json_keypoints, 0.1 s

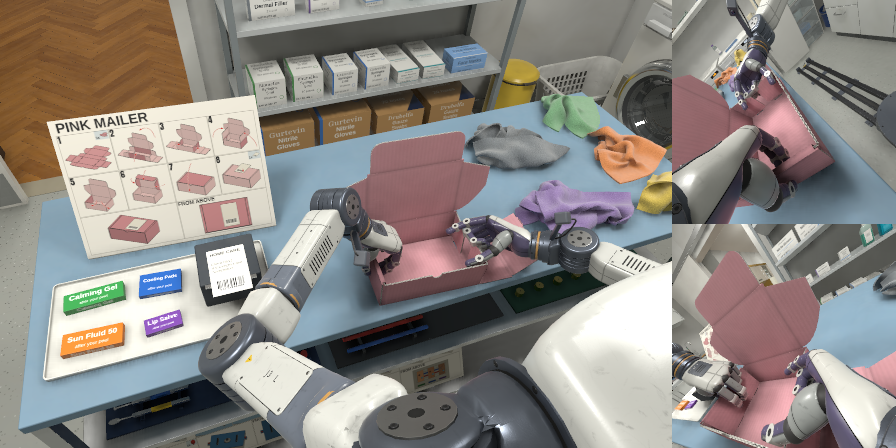R 513 -148 70, 7 95 -32, 100 -8 -2, 53, tips 15 1 125, 15 94 126, 6 43 74, -10 41 66, -22 39 59. L 538 32 36, 4 7 -100, 5 100 7, 15, tips 15 -27 124, 22 -57 124, 6 -58 122, -10 -42 54, -22 -40 55. Base. Camera -1 325 833, 64 -23 -74, -33 -94 1
{"right": {"points": [504.9, -261.2, 108.1, 476.8, -144.8, 70.8, 549.0, -150.3, 69.7], "thumb": [15.4, 0.9, 124.6], "index": [14.8, 93.5, 125.7], "middle": [6.0, 43.3, 74.3], "ring": [-9.8, 40.6, 65.8], "little": [-21.5, 39.5, 59.2]}, "left": {"points": [532.8, 24.3, 155.9, 538.5, 49.8, 37.5, 536.6, 14.5, 35.1], "thumb": [14.7, -27.3, 123.9], "index": [22.4, -57.4, 123.5], "middle": [5.8, -58.1, 122.2], "ring": [-10.2, -42.4, 54.2], "little": [-22.0, -39.9, 54.6]}, "base": [0.0, 0.0, 0.000]}

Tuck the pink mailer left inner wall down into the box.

{"right": {"points": [507.7, -264.2, 97.3, 478.9, -147.4, 61.2, 552.6, -153.3, 59.1], "thumb": [8.8, 1.6, 124.1], "index": [9.1, 96.5, 123.8], "middle": [6.4, 43.6, 73.8], "ring": [-9.9, 40.8, 66.0], "little": [-21.3, 39.5, 59.3]}, "left": {"points": [539.0, 48.7, 151.9, 539.0, 47.4, 31.5, 538.1, 26.9, 33.5], "thumb": [17.2, -51.3, 115.9], "index": [21.9, -53.8, 122.1], "middle": [5.4, -56.2, 121.7], "ring": [-10.6, -41.7, 59.6], "little": [-21.6, -39.9, 54.3]}, "base": [0.0, -0.1, 0.000]}
